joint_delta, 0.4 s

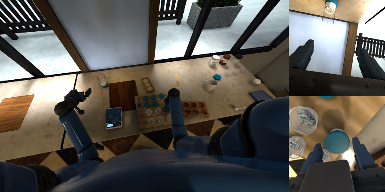R joints 10 4 95 0 -99 -55, 456 -283 76, 0 0 -100, 71 -71 0, 65. L joints 20 1 123 18 -69 -18, 576 330 312, 85 0 -53, 0 100 0, 94. Torso joints 741. Base. Head -10 57. Camera 99 -12 894, 53 -10 -84, -18 -98 0

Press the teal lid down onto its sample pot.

R500500500500499500475 B500500500 E500500
